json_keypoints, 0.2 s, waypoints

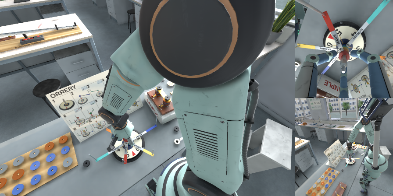R 284 127 946, -1 -3 -100, 99 12 -1, 42, tips 0 -29 147, 25 14 147, -25 14 146. Base. Camera 35 169 1540, 52 -35 -78, -55 -84 0
{"arm": {"points": [284.9, 131.2, 1066.1, 253.0, 123.9, 946.7, 314.2, 131.0, 945.8], "thumb": [0.0, -28.9, 146.6], "index": [25.0, 14.3, 146.8], "middle": [-24.9, 14.3, 146.0]}, "base": [0.0, 0.0, 0.000]}

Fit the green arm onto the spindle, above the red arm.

{"arm": {"points": [285.0, 131.3, 1096.1, 253.3, 124.0, 976.6, 314.2, 131.1, 975.8], "thumb": [0.0, -29.1, 146.2], "index": [25.0, 14.4, 147.1], "middle": [-24.6, 14.1, 147.0]}, "base": [-0.1, 0.0, 0.000]}
